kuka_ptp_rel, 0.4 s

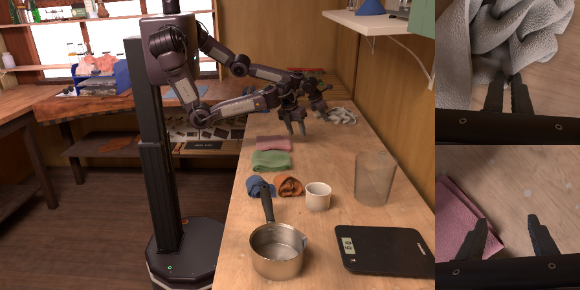R joints 14 -6 -7 89 -27 -88 -18, 559 -87 962, 26 12 -96, 78 -61 14, 49. L joints 49 8 -22 30 -14 -50 39, 742 244 898, 44 10 -89, 21 -98 -1, 9. Torso joints 874. Base. Camera 404 -1392 1514, -13 90 -42, 99 11 -7

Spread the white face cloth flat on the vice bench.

R: PTP_REL {A1 -0.19, A2 0.05, A3 -0.01, A4 0.17, A5 -0.02, A6 0.08, A7 0.01}
L: PTP_REL {A1 -1.60, A2 -1.65, A3 5.75, A4 2.34, A5 5.76, A6 -2.46, A7 -8.66}
L: GRIP(4.2)
SET_torso({t1 0.9})
